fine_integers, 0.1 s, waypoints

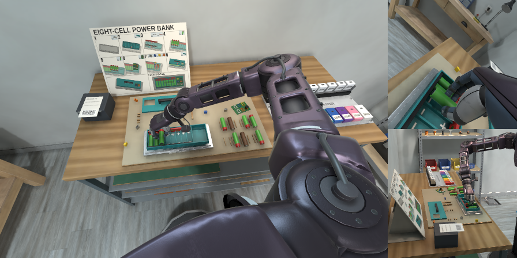R 465 -73 64, 1 4 -100, 35 94 5, 13, tips 12 27 104, 20 52 105, 5 52 105, -9 35 47, -18 35 42. Base. Camera 114 -35 613, 49 -25 -84, -46 -89 0
46455,-7309,6365,5518,30857,730,1283,1241,2663,10385,2012,5186,10498,526,5227,10492,-853,3540,4697,-1820,3483,4246,0,0,0

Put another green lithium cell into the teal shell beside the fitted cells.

46443,-7365,5617,5404,30846,822,11,1435,4258,9819,1852,4235,10147,450,4510,10188,-881,3472,4748,-1750,3387,4338,47,-1,4
